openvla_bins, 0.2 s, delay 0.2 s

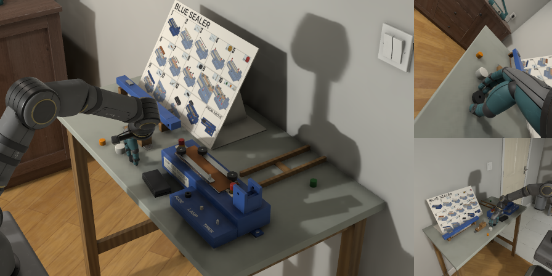R -195 50 1789, 0 84 54, -35 -50 79, 35, tips 12 16 104, 18 62 105, 3 63 105. Base. Camera 1018, 0 -84 -54

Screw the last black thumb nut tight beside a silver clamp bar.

128 128 128 128 128 128 77 128 130 128 128 126 128 128 126 128 128 128 128
